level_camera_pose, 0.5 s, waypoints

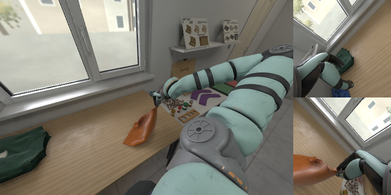R 62 395 441, -2 100 3, -47 -4 88, 0, tips 9 31 105, 16 42 105, 3 38 103. L -497 360 21, 0 100 0, 56 0 -83, 50, tips 13 -8 104, 18 -71 105, 4 -71 106. Base. Head -46 37. Camera 1538, 1 61 79, 100 -1 0
R516599360498600503453496588000t500500500i500500500m500500500 L376590255500600500556500417050t500500500i500500500m500500500 B500500500 E500500

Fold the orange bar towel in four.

R515599360499600503454496588000t506519492i501486494m500498499 B489502392
